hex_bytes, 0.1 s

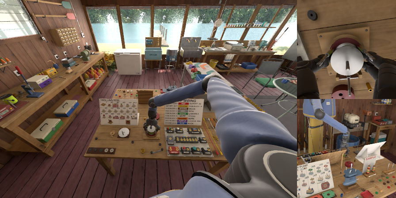R 28 897 588, -2 100 0, -98 -1 22, 60, tips 0 -42 169, 15 40 171, -15 41 170. Base. Camera 937, 0 63 77, 100 0 0

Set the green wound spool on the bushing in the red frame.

7FC8007F880080080096D8007F981D80081681C8007FD815800800800
